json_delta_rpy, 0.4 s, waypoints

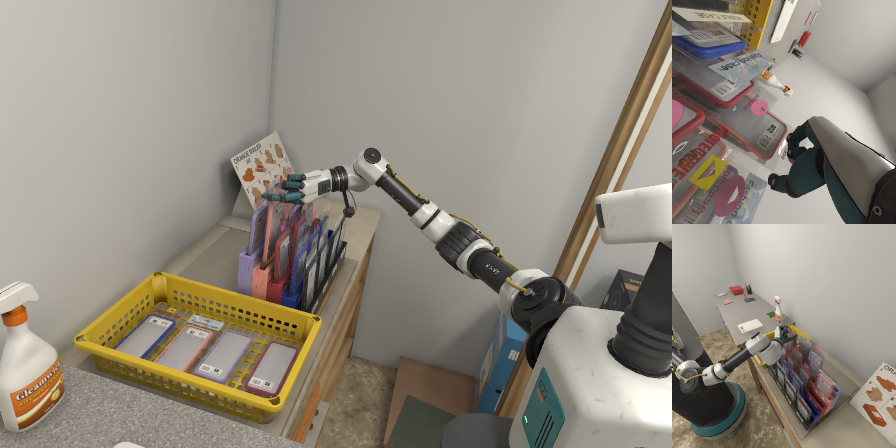R 566 -582 1196, 98 -13 -14, 12 99 -4, 40, tips 16 19 125, 21 42 63, 3 106 125, -10 38 59, -21 38 54. Base. Camera 380 444 1650, 2 -89 -45, -99 -9 13

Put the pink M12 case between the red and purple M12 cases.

{"arm": {"position": {"x": 1.5, "y": 7.0, "z": -6.7}, "rotation": {"roll": -2.6, "pitch": 0.4, "yaw": 0.1}, "grip": 0.26, "thumb": {"thumb_x": -0.8, "thumb_y": 13.4, "thumb_z": -1.6}, "index": {"index_x": 0.1, "index_y": -0.4, "index_z": 0.3}, "middle": {"middle_x": 0.9, "middle_y": -12.5, "middle_z": 0.9}, "ring": {"ring_x": 0.1, "ring_y": 0.2, "ring_z": 0.3}, "little": {"little_x": 0.9, "little_y": -0.2, "little_z": 0.2}}}
